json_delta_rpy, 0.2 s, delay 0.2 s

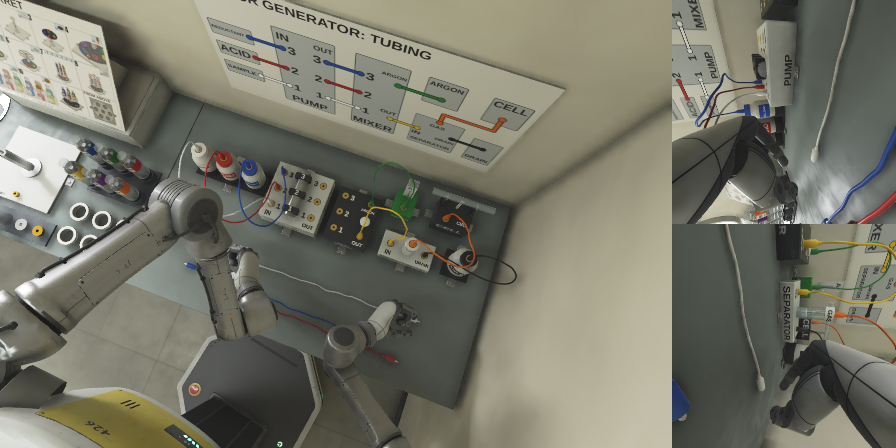R 504 -330 52, 15 -80 -58, 98 19 0, 13, tips 15 30 134, 17 72 136, 7 47 80, -11 43 71. L 405 183 68, -16 81 -56, -98 -19 1, 14, tips 15 -29 134, 16 -72 136, 7 -47 80, -11 -44 72. Base. Camera 399 -164 1231, 20 12 -97, 50 -87 0

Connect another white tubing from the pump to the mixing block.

{"left": {"position": {"x": -0.2, "y": 0.0, "z": -0.5}}}
